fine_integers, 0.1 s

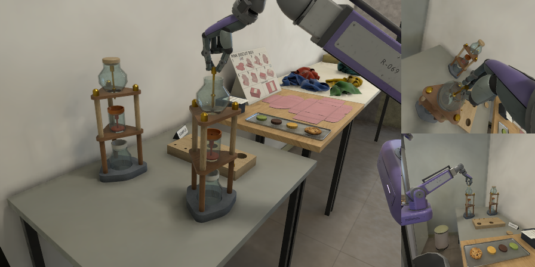R 605 93 434, 3 2 -100, 98 -17 3, 8, tips 15 36 122, 24 60 122, 6 59 123, -9 31 76, -18 32 68. Base. Camera 355 849 587, 32 -86 -40, -93 -36 2
60530,9257,43450,23988,20154,567,802,1481,3643,12225,2391,6011,12241,616,5878,12346,-856,3054,7561,-1812,3165,6797,0,0,0

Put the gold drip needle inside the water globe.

60469,9352,43380,23990,20155,568,501,1468,3862,12139,2343,5957,12220,592,5599,12234,-907,3049,7563,-1757,3216,6810,5,-23,-1
